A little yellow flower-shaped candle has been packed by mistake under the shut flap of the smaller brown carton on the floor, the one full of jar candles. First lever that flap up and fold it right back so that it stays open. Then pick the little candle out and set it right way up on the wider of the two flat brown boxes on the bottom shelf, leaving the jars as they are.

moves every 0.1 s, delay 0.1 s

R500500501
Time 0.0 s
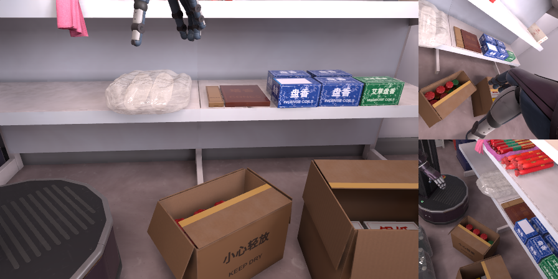C526 R483510367500600500566500576080t513490603i518589604m503590605r489590602l476588586e433474293

R500501501
R500505501e500505500
R500510501e500511500
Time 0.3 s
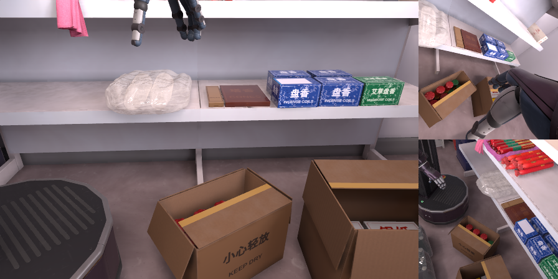C526 R483510367500600500566500576080t513490603i518589604m503590605r489590602l476588586e433474293

R500516501e500517500
R500520501e500520500
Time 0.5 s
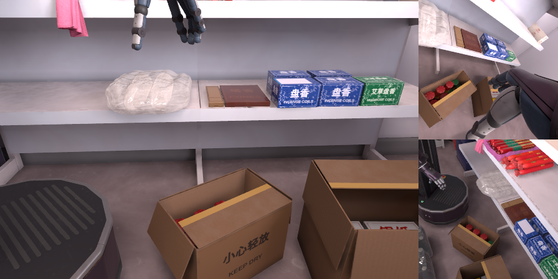C526 R483512367500600500566500576080t513490603i518589604m503590605r489590602l476588586e432476293

R500525501e499523500
R500528501e499524500
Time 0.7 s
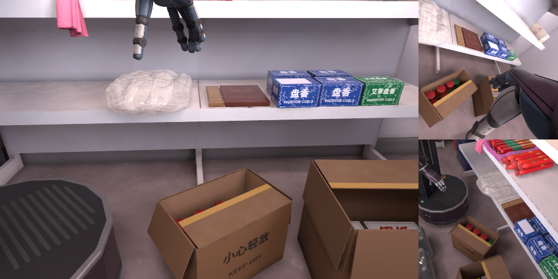C526 R483516367500600500566500576080t513490603i518589604m503590605r489590602l476588586e432480293

R500527501e499524500
R499524501e499524500
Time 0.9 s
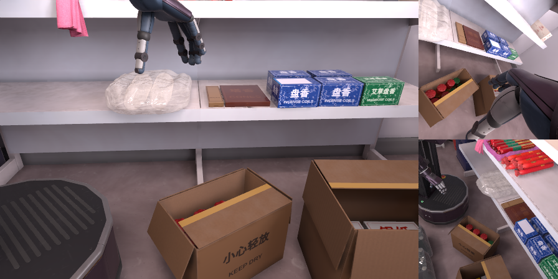C526 R483522367500600500565500576080t513490603i518589604m503590605r489590602l476588586e432484293

R499522501e500523500
R500523501e500524500
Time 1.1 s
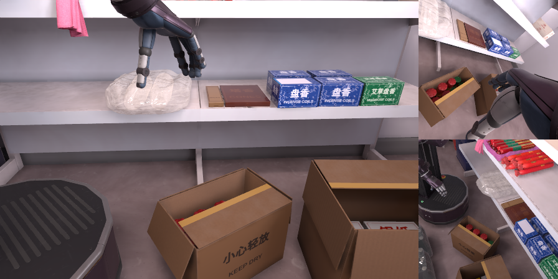C526 R483527367500600500566500576080t513490603i518589604m503590605r489590602l476588586e432489293

R500523501e500523500
R500522501e500522500
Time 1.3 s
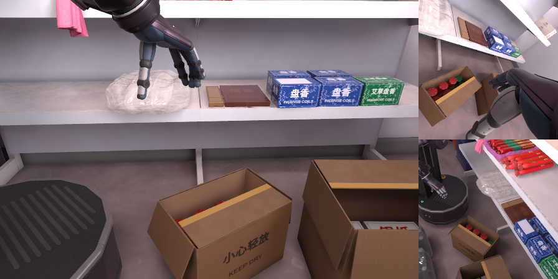C526 R483531367500600500566500576080t513490603i518589604m503590605r489590602l476588586e432494293

R500522501e500522500
R500522501e500522500
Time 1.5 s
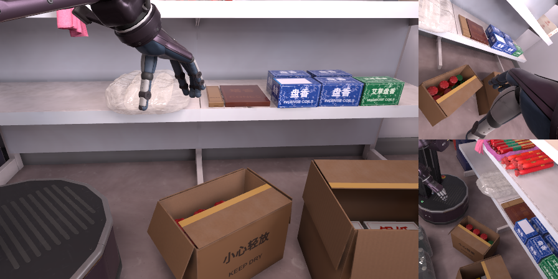C526 R483536367500600500566500576080t513490603i518589604m503590605r489590602l476588586e432498293

R500521501e500522500
R500520501e500521500
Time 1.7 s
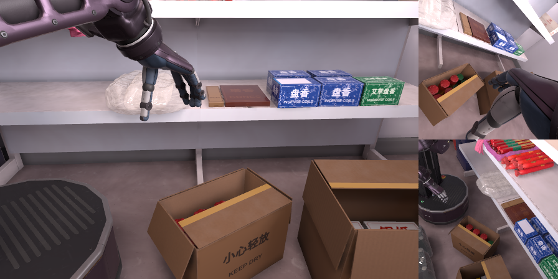C526 R483540367500600500566500576080t513490603i518589604m503590605r489590602l476588586e432502293

R500520500e500521500
R500522500e500522500
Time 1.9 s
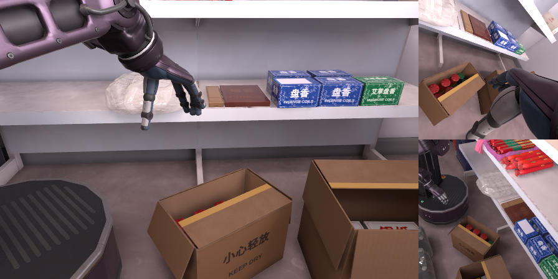C526 R483544367500600500566500576080t513490603i518589604m503590605r489590602l476588586e432507293

R500524501e500524500
R500524501e500524500
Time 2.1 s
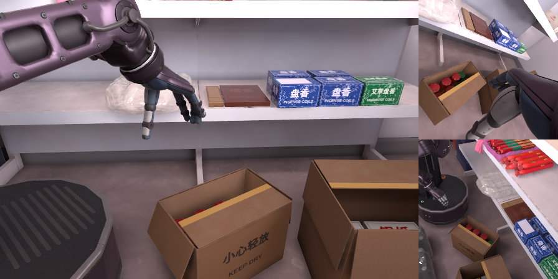C526 R483548367500600500566500576080t513490603i518589604m503590605r489590602l476588586e432511293

R500524501e500524500
R499523501e500523500
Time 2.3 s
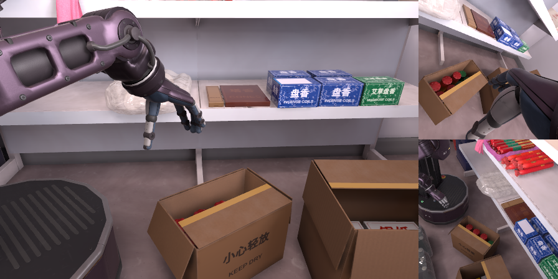C526 R483553367500600500566500576080t513490603i518589604m503590605r489590602l476588586e432516293

R499523501e500523500
R500523501e500523500
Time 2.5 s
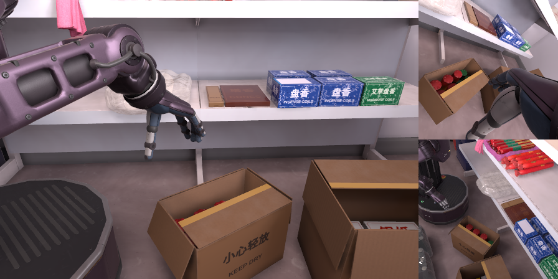C526 R483558367500600500566500576080t513490603i518589604m503590605r489590602l476588586e432520293

R500522500e500523500
R500519501e501522500
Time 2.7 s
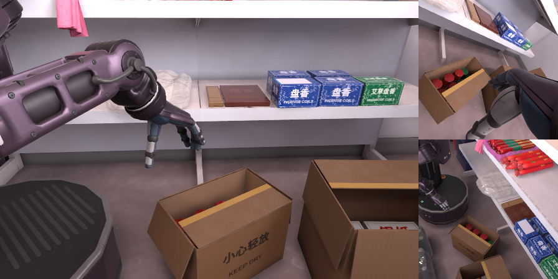C526 R483563367500600500566500576080t513490603i518589604m503590605r489590602l476588586e432525293

R500515501e501520500
R500509501e501513500
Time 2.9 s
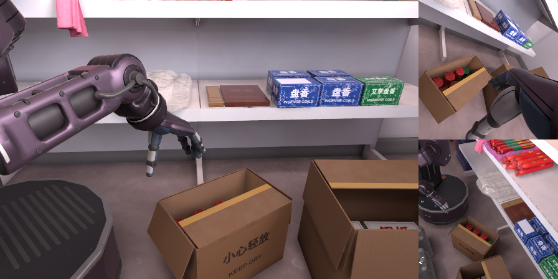C526 R483567367500600500566500576080t513490603i518589604m503590605r489590602l476588586e432529293

hold
hold
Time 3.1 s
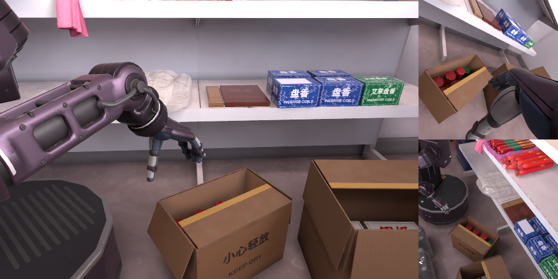C526 R483569367500600500566500576080t513490603i518589604m503590605r489590602l476588586e433532293

hold
hold
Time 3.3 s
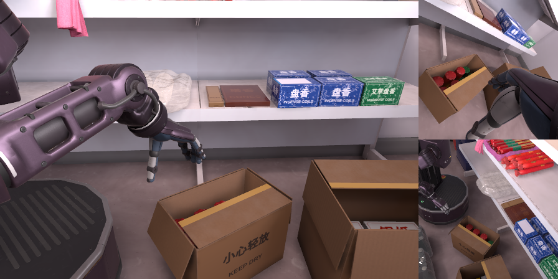C526 R483569367500600500566500576080t513490603i518589604m503590605r489590602l476588586e433533293

R501503502499499500500
R505510511494495499500e519509507
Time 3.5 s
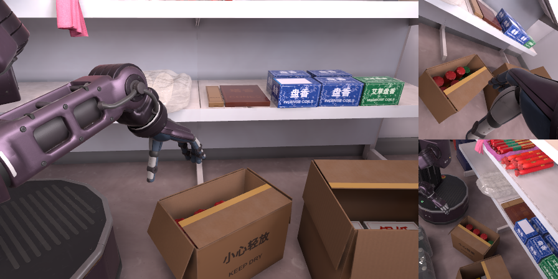C526 R483569367500600500565500576080t513490603i518589604m503590605r489590602l476588586e433532293

R511520522489489498500e539515517
R517529535484483498500e563509526
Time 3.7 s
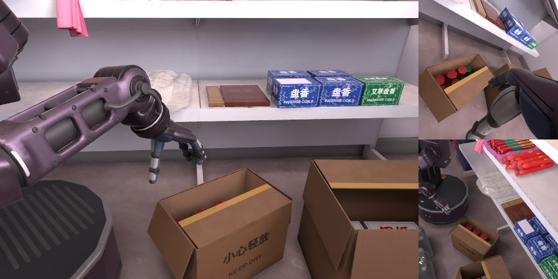C526 R484571369501600496562503578080t513490603i518589604m503590605r489590602l476588586e435533294

R519533539482481497500
R515527531485484497500
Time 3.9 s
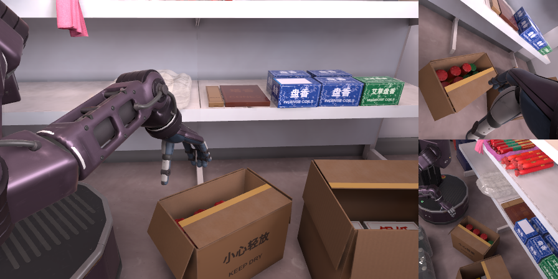C526 R487577376503599485552511584080t513490603i518589604m503590605r489590602l476588586e446536299

R510519521490489498500
R506514515493492499500
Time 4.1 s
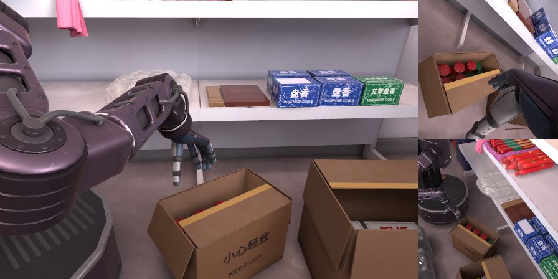C526 R490582381508597476544519588080t513490603i518589604m503590605r489590602l476588586e460532305

R506512515494493499500e531479520
R506512514494493499500e527484521
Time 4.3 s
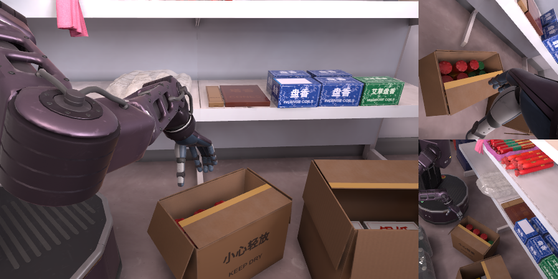C526 R491585384510595471540523589080t513490603i518589604m503590605r489590602l476588586e467527309

R507512513494493499500e520496520
R510518516491491498500e510530524
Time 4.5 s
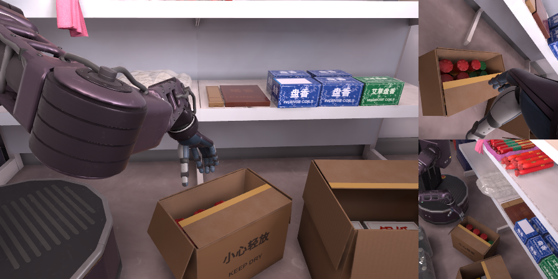C526 R493587386512594468536526590080t513490603i518589604m503590605r489590602l476588586e473524314

R513526526487486497500e505558537
R515533537483482497500e509561552
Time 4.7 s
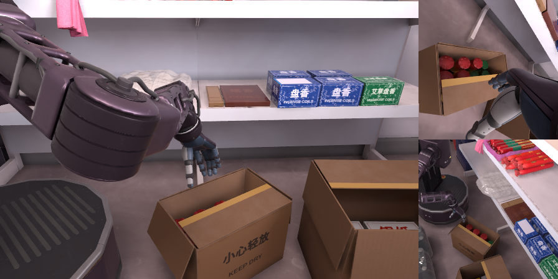C526 R495591389516591463530531590080t513490603i518589604m503590605r489590602l476588586e475527318

R517535541481479497500e514544562
R517533539481480497500e516526561
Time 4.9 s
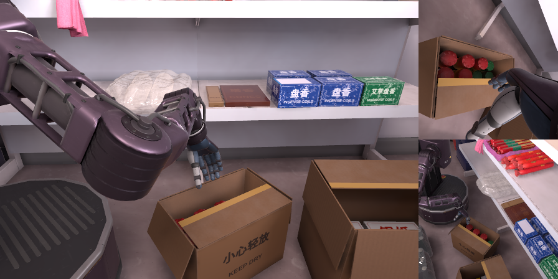C526 R498598396523586454520542589080t513490603i518589604m503590605r489590602l476588586e476540327

R514526531485484497500e512513549
R509517520491489498500e508505532
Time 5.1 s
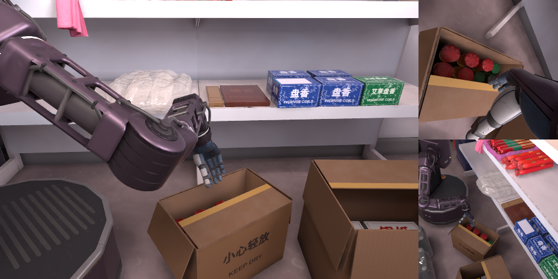C526 R502604404531579447509553584080t513490603i518589604m503590605r489590602l476588586e479546340

R504508509496495499500e503502515
R501502503e501500504
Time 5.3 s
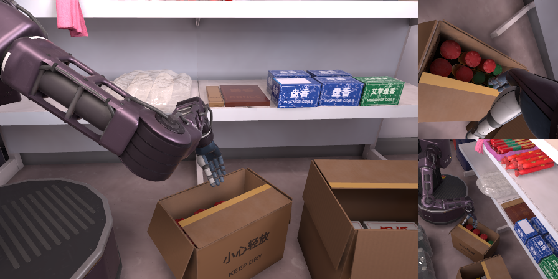C526 R504607407536575445504558582080t513490603i518589604m503590605r489590602l476588586e480547347

hold
hold
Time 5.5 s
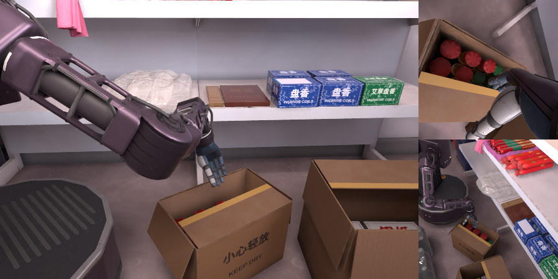C526 R504607407536575445504558581080t513490603i518589604m503590605r489590602l476588586e480547349

R499514501e501500502
R498529502e499505506
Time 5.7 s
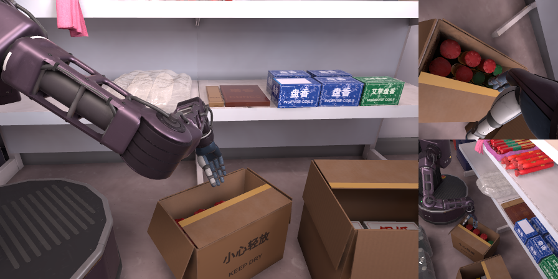C526 R504607407536575445504558582080t513490603i518589604m503590605r489590602l476588586e480547348

R498543502500499499500
R498548501
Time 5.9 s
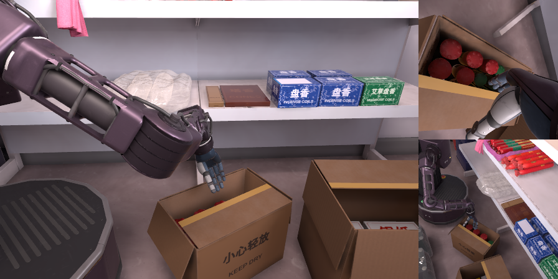C526 R503614408536575445504558582080t513490603i518589604m503590605r489590602l476588586e480548350

R501546496
R505535490501500500500
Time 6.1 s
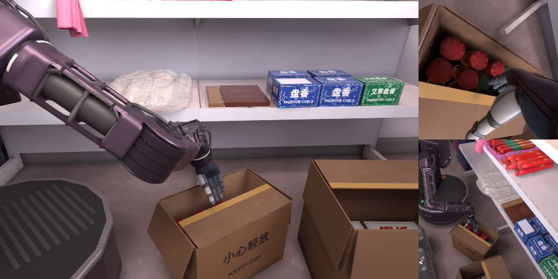C526 R503624408537575445504558582080t513490603i518589604m503590605r489590602l476588586e478552352

R508515484
R510493483
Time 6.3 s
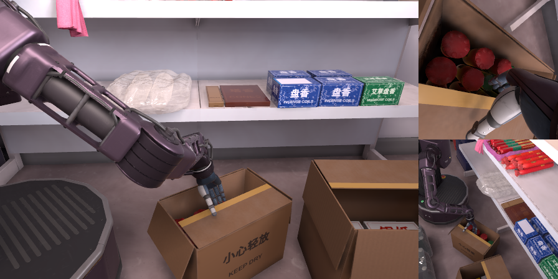C526 R504631406537575445504557582080t513490603i518589604m503590605r489590602l476588586e477555353

R509475485501501499500
R507465488501503498500
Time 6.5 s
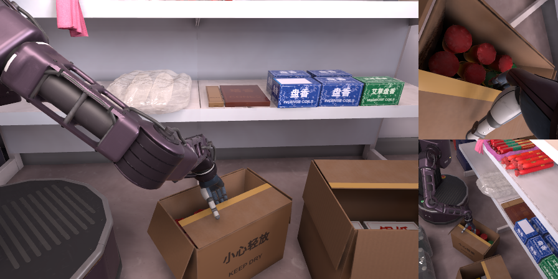C526 R506628403537576446503557582080t513490603i518589604m503590605r489590602l477590584e477553350

R508458484502505497500
R510456478503507496500l498495503
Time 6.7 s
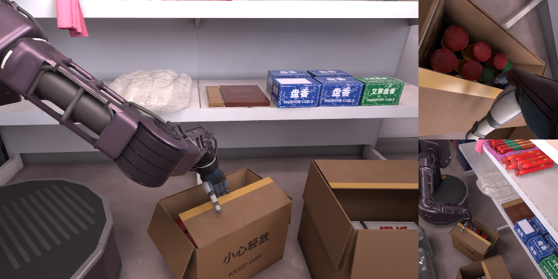C526 R507621401537576447505556583080t513490603i518589604m503590605r490590602l478592583e479550346

R514459469505510495500l497494504
R518467462506512495500
